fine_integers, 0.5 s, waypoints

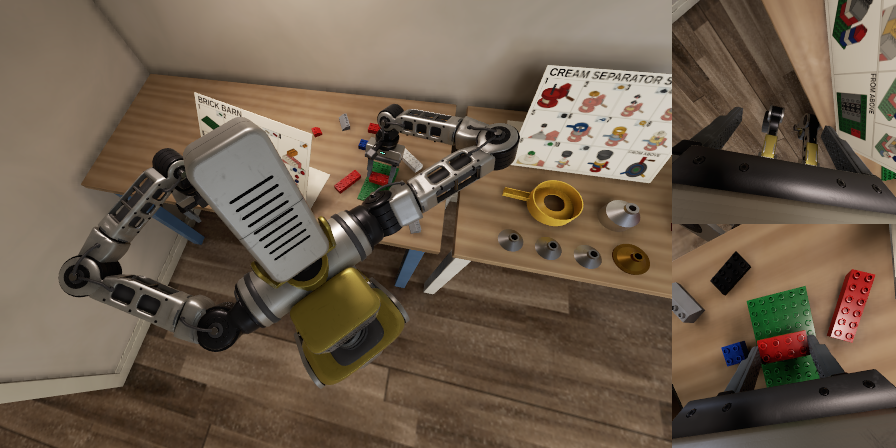R 232 -365 44, -19 29 -94, 85 53 0, 63. L 386 120 169, 0 0 -100, 0 -100 0, 110. Base. Camera -174 -6 907, 37 -15 -92, -57 -82 -10
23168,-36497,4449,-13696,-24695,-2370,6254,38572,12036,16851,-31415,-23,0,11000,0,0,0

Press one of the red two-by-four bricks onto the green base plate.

23191,-36376,3119,-13690,-24703,-2371,5266,38574,12037,16855,-31416,-24,-6,11000,1,4,2
